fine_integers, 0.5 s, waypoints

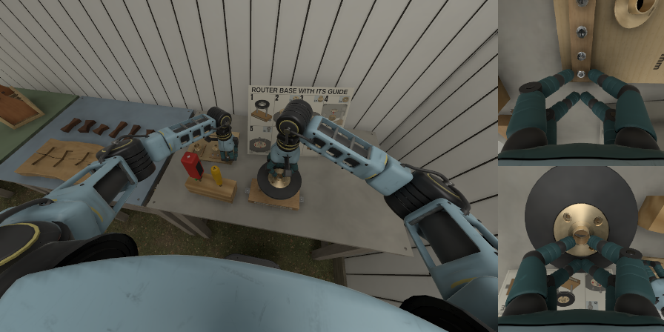R 435 -38 168, 1 -1 -100, -13 99 -1, 13, tips 18 -14 130, 19 15 130, -19 5 128, -19 -5 128. L 555 171 30, 0 -12 -99, 100 2 -1, 17, tips 19 17 131, 19 -17 131, -19 -9 131, -19 7 131. Base. Head 10 57. Camera 126 13 651, 53 9 -84, 17 -98 0
43471,-3844,16812,-1978,31305,-89,1315,1792,-1386,12993,1857,1548,13032,-1857,549,12780,-1857,-524,12771,55541,17107,3001,21464,21804,-1308,1748,1881,1679,13127,1857,-1689,13072,-1857,-867,13081,-1857,679,13116,0,0,0,1759,9963

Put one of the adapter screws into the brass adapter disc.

43253,-3849,16797,-2013,31321,-89,28,1831,3,12411,1857,-845,11868,-1857,-960,11941,-1857,975,11946,55485,17095,3005,21457,21801,-1312,755,1881,1186,12976,1857,-1189,12972,-1857,-371,12931,-1857,26,12862,5,3,0,1739,9954
